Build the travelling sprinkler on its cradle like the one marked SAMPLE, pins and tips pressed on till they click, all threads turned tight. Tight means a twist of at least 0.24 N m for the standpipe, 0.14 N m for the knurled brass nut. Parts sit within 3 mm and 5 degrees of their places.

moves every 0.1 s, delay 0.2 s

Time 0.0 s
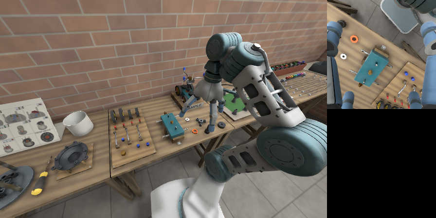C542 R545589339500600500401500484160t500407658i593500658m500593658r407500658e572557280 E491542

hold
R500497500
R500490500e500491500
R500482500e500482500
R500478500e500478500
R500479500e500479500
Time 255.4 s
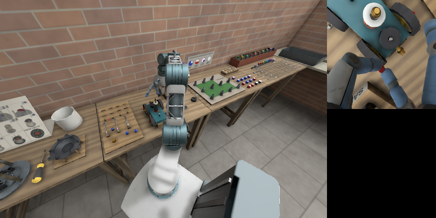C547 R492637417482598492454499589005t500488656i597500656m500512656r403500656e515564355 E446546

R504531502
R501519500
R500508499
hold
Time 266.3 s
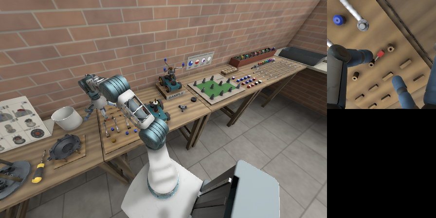C547 R392659384500600500448500586054t500467657i624500638m500541662r376500638e450574346 E446546

R500503500500499500500t500498480m500496467
R500506500500497500500t500500472
R501508500500496500500t500503477m500496477
R501510500500495500500t500507487m500493490
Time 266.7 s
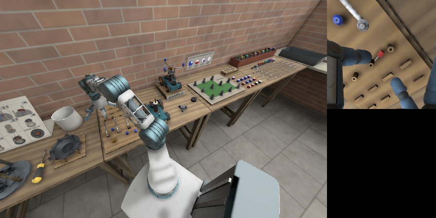C547 R392660384500600500447500585049t500466646i624500638m500534644r376500638e450574346 E446546

R501510500500495500500t500509496m500490497
R500510500500495500500t500508499m500494499
R500509500500496500500t500505500m500495500
R500507500500497500500t500500499m500499500
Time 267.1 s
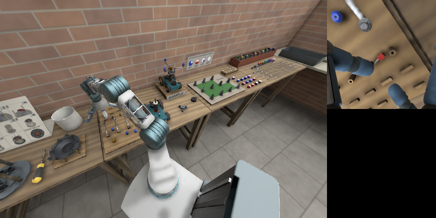C547 R392664384500600500441500581033t500474628i624500638m500526628r376500638e450575347 E446546

R500504500500498500500t500504497i499500501m500493496r501500501
Rt500503500i500500499m500497500r500500499
Rt500505497i499500501m500493495r501500501
Rt500499501i501500499m500501501r499500499
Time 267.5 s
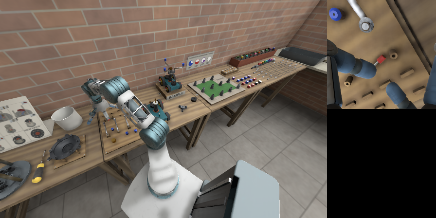C547 R392666384500600500438500578025t500478626i624500639m500522626r376500639e449576347 E446546

Rt500500501m500501502
Rt500499502m500502503
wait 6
Rt500498504m500502504
Rt500484519m500516519
Rt500461530m500543531
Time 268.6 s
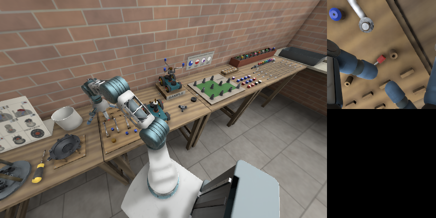C547 R392666384500600500438500579022t500479627i624500638m500521628r376500638e449576347 E446546

Rt500438526m500560527
Rt500446512m500554514
hold
Rt500486497m500519497
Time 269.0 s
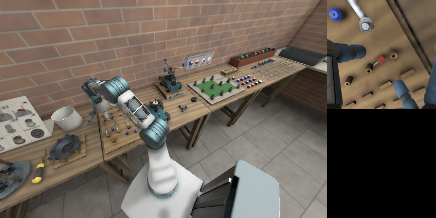C547 R392666384500600500438500579094t500442658i624500638m500555657r376500638e449576347 E446546

hold
hold
Rt500509500i493500506m500497499r498500497
Rt500528506i482500514m500477507
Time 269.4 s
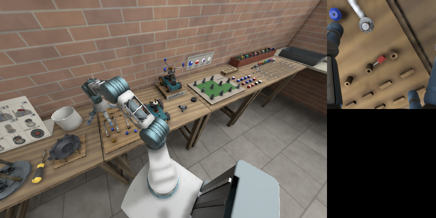C547 R392666384500600500438500579160t500408658i624500638m500590659r376500638e449576347 E446546

Rt500542506i486500511m500477506r498500498
Rt500542502i479500513m500477505r499500499
Rt500539496i479500512m500476503
Rt500527494i478500511m500476501
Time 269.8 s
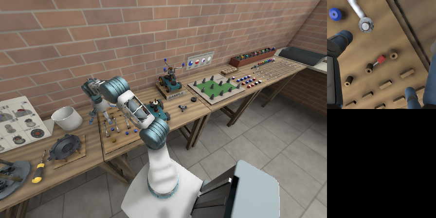C547 R392666384500600500438500579126t500432663i612500648m500577663r375500636e449576347 E446546

Ri477500509m500476500
Ri477500507m500480498
Ri476500506m500485497
Ri476500504m500489497
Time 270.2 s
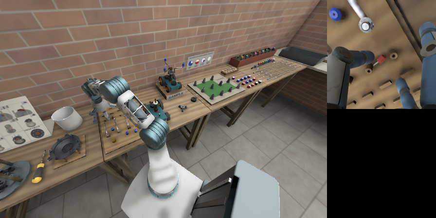C547 R392666384500600500438500579059t500472658i589500660m500550665r374500636e449576347 E446546

Ri476500502m500491497
Ri476500501m500492496
Ri502500498m500493496
Ri492500498m500494497
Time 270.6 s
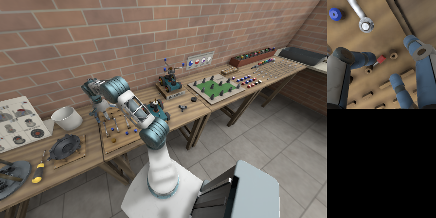C547 R392666384500600500438500579042t500474658i560500666m500534662r374500636e449576347 E446546

Ri476500497m500497498
Ri477500497
Ri477500496
Ri478500493
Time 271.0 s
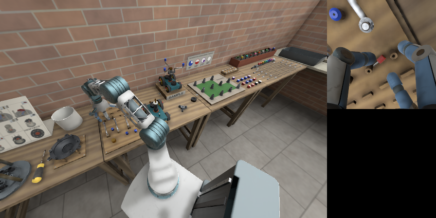C547 R392666384500600500438500579034t500474658i547500665m500527658r374500636e449576347 E446546

Ri478500492
Ri479500491
Ri480500489
Ri481500488
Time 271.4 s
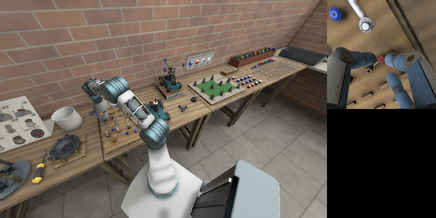C547 R392666384500600500438500579034t500474658i518500659m500526657r374500636e449576347 E446546

Ri482500487
Ri483500486
Ri485500485
R500501501i489500487
